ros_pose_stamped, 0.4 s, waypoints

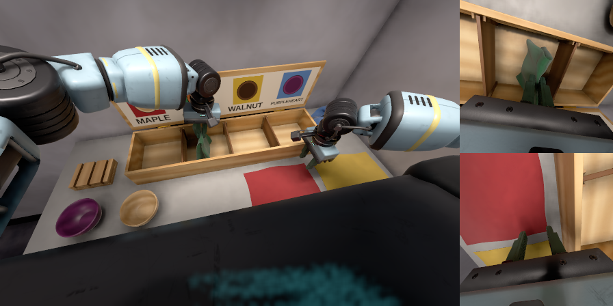R 380 -345 75, -1 -1 -100, 100 0 -1, 40. L 537 14 127, 0 18 -98, 0 98 18, 8. Base. Head -12 55. Camera 148 -14 549, 56 -11 -82, -20 -98 0
right_pose: {position: {x: 0.3795, y: -0.3450, z: 0.0750}, orientation: {x: 0.708, y: 0.706, z: -0.005, w: 0.000}}
right_gripper: {position: 0.0397}
left_pose: {position: {x: 0.5366, y: 0.0142, z: 0.1270}, orientation: {x: -0.002, y: -0.996, z: -0.090, w: 0.000}}
left_gripper: {position: 0.0082}
base: {forward: 0.0000, left: 0.0000, turn_left: 0.000}
head: {pan: -0.201, tilt: 0.967}

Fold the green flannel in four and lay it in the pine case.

left_pose: {position: {x: 0.5372, y: 0.0357, z: 0.1651}, orientation: {x: -0.002, y: -0.998, z: -0.060, w: 0.003}}
left_gripper: {position: 0.0041}
